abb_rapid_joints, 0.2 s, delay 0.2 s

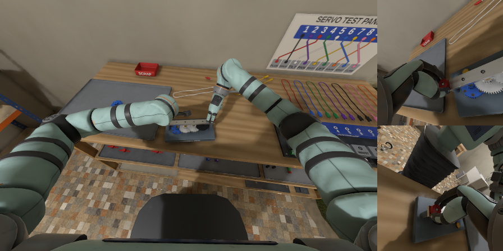R joints 67 31 -44 69 147 -134 -48, 487 -102 100, 0 0 -100, -83 55 0, 18, tips 12 23 104, 20 55 105, 5 54 105. L joints 65 40 -62 117 84 -135 152, 475 105 99, 0 -2 -100, -91 -42 1, 18, tips 13 -24 104, 20 -54 105, 5 -54 105. Torso joints 239. Base. Head 1 48. Camera 141 1 552, 56 1 -83, 1 -100 0
T_ROB_R: MoveAbsJ [67.3,30.9,-44.2,69.3,147.1,-134.0,-47.7], vmax, fine, tool0;
T_ROB_R: g_MoveTo 18.3;
T_ROB_R: Set_thumb [12.5,23.5,104.1];
T_ROB_R: Set_index [20.0,54.7,105.0];
T_ROB_R: Set_middle [5.5,54.0,105.1];
T_ROB_L: MoveAbsJ [65.0,40.3,-61.9,116.9,84.3,-135.5,152.1], vmax, fine, tool0;
T_ROB_L: g_MoveTo 18.0;
T_ROB_L: Set_thumb [12.9,-23.6,103.7];
T_ROB_L: Set_index [20.1,-54.2,104.7];
T_ROB_L: Set_middle [5.1,-54.2,105.1];
Set_torso [238.8];
Set_base [0.0,0.0,0.0];
Set_head [0.8,48.0];

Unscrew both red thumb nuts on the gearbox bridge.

T_ROB_R: MoveAbsJ [68.9,30.6,-46.1,68.1,149.9,-136.8,-48.9], vmax, fine, tool0;
T_ROB_R: g_MoveTo 22.6;
T_ROB_R: Set_thumb [12.4,21.0,104.2];
T_ROB_R: Set_index [20.0,57.8,105.2];
T_ROB_R: Set_middle [5.4,56.9,105.3];
T_ROB_L: MoveAbsJ [67.1,39.3,-63.5,115.6,89.5,-140.6,160.0], vmax, fine, tool0;
T_ROB_L: g_MoveTo 22.5;
T_ROB_L: Set_thumb [12.7,-20.7,104.1];
T_ROB_L: Set_index [20.3,-56.9,105.1];
T_ROB_L: Set_middle [5.2,-57.0,105.4];
Set_base [0.0,-0.1,0.0];
